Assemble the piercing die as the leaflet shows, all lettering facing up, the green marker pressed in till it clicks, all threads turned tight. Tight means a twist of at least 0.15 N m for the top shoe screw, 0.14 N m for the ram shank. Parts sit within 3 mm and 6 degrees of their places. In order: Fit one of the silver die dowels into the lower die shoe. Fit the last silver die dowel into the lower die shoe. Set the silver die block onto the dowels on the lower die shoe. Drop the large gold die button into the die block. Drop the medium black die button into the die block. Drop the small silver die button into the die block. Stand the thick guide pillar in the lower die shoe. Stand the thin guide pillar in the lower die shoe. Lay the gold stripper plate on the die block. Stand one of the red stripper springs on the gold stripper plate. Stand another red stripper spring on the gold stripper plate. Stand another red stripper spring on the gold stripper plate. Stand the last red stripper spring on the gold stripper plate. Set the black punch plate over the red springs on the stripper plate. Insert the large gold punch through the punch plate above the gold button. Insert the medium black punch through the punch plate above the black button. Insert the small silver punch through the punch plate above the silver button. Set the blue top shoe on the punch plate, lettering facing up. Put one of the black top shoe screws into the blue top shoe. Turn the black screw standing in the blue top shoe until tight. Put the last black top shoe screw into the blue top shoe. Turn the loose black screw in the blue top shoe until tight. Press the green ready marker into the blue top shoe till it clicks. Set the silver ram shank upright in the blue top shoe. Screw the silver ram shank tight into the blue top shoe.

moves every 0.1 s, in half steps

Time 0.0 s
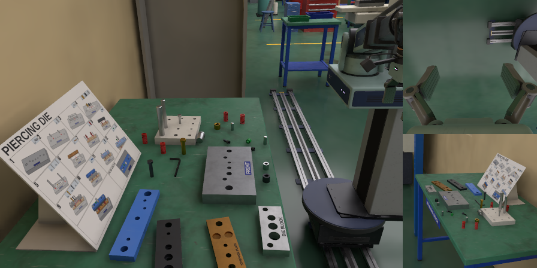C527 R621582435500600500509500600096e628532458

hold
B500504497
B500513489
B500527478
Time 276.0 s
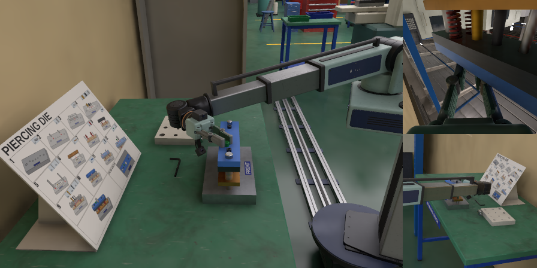C527 R512600437559500419581500559014e502597491

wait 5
R500500500500500500510
R500500500500500500509
hold
hold
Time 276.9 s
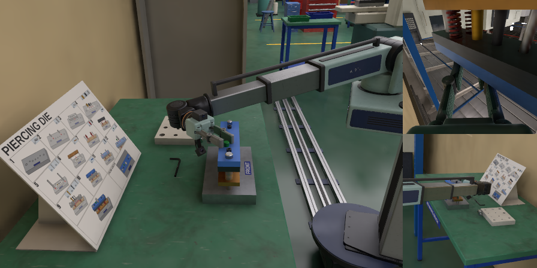C527 R512600437559500419581500559024e502597491

R500494500
R500472500
R500444500
R502410501502500501500
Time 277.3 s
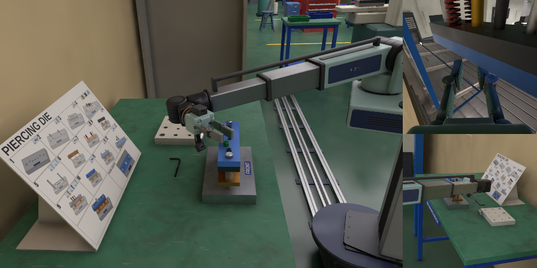C527 R512594437559500419581500559024e502594491

R499392508509500505504
R495410528527498520500
R488446549547496537507
R485492563562496548500
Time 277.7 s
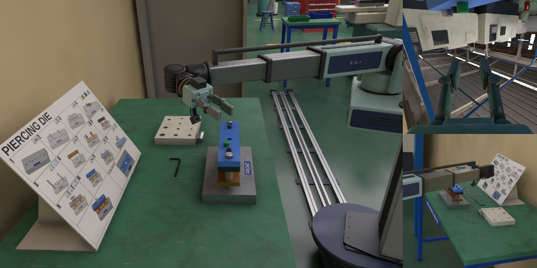C527 R511580443559522422580500560032e501572493

R483520568569496553504
R482538572571494553500
R481542576570494555505
R480546580570492557500
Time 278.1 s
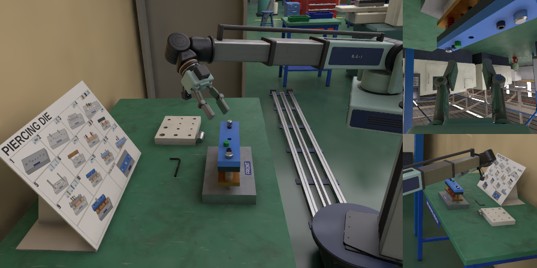C527 R508586455546568443578500563041e504553495

R478548585567488558506
R474552597565480558500
R471556606561472556507
R470558614550460553500
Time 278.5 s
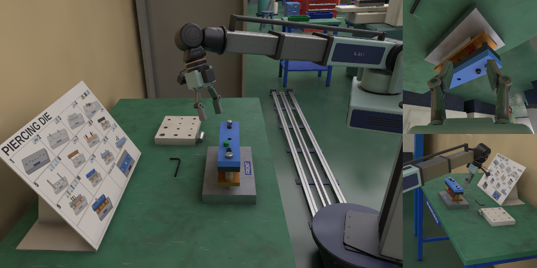C527 R503595472522595478570500572054e513545492

R471562617539450547507
R472564621526440536500
R473566620516434527506
R473570611511434518500
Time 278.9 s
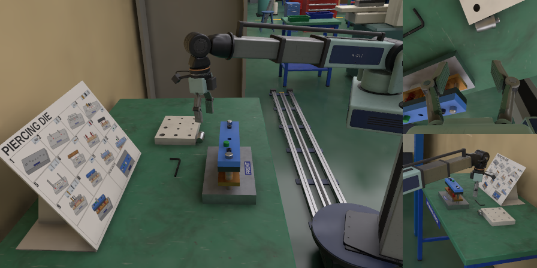C527 R498606493505600497540501592068e519551499

R476572595506440513500
R485570563503460509500
R494562532
R499540510501494503500
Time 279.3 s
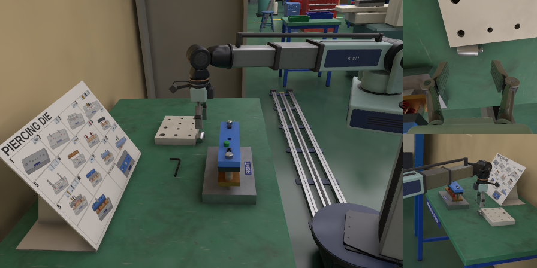C527 R496618503500600500519500598068e520562509

R499520502
hold
hold
R501504498500500500493
R501520498
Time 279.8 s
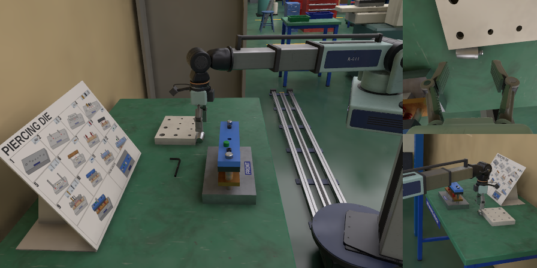C527 R496619503500600500518500598068e520564509

R500538500
R500550500
R500552500
R500546500
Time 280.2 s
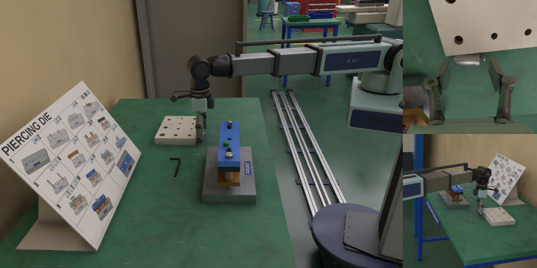C527 R496627503500600500518500598061e520570509

R500542500
R500528500
hold
hold
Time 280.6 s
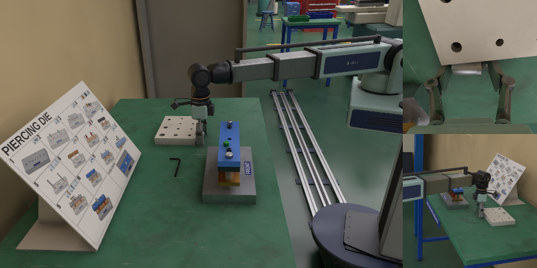C527 R496632503500600500518500598061e520575509

hold
R500500500500500500482
hold
hold
hold
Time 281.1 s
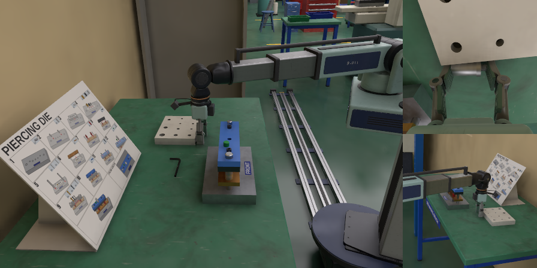C527 R496632503500600500518500598051e520575509

hold
hold
R515486507
R532476517
R552478528
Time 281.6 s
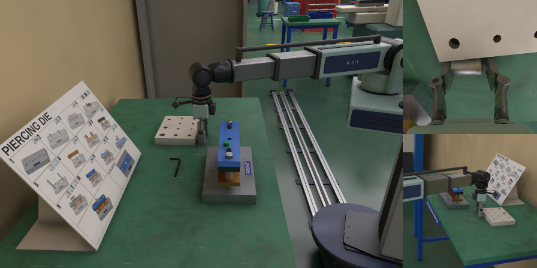C527 R498631504500600500518500598051e522574510

R561492531
R547510524
R527518513
R507516504
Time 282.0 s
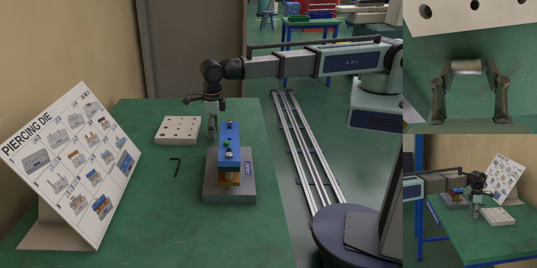C527 R506631508500600500518500598051e531574514

hold
hold
hold
R500500500
R500502500500500500513
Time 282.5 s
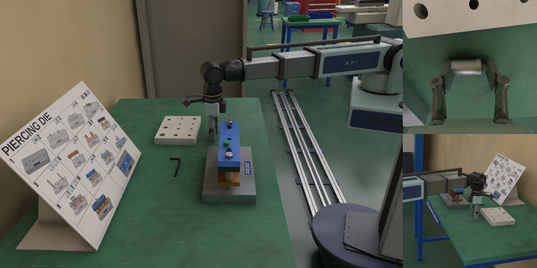C527 R506632508500600500518500598051e531575514

hold
hold
hold
R500496500
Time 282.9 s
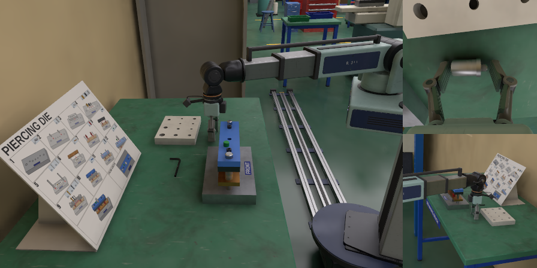C527 R506632508500600500518500598064e531575514

R500474500
R500446500500502500500
R501422498499516502500
R499412497501534504494
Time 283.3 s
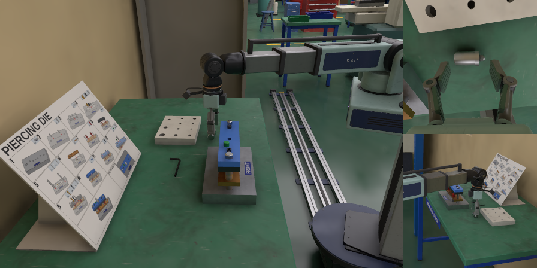C527 R506623508500600500523500597064e531569514

R497430495503558505500
R496454494504576508491
R496478494506586508500
R496488494506590508496
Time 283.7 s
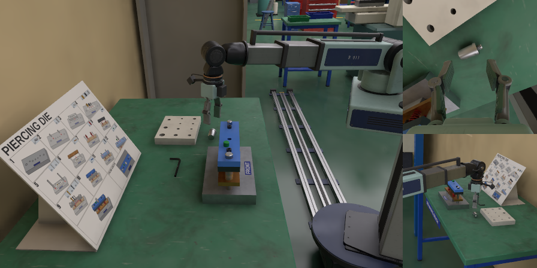C527 R506615507496600504562500578051e532561512

R496494494508590507500
R496496494508592507496
R496498494509590505500
R496498494509590503496
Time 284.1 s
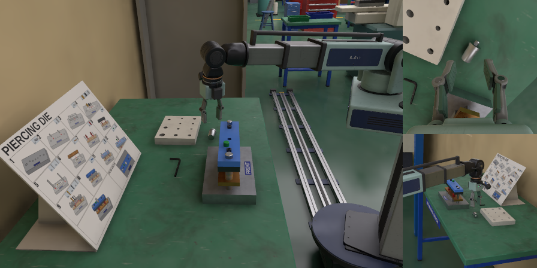C527 R505614506496599511594500534043e531560507

R496502494510590501500
R496506494510588501500
R499518496508568501500
R499526497504546499500
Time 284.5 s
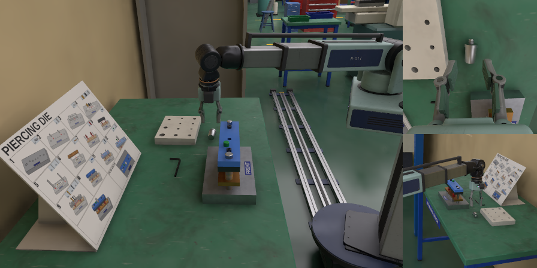C527 R504616506502599517599500487042e527561503

R501524498502522501500
R500514500500510500500
hold
R500500500
hold
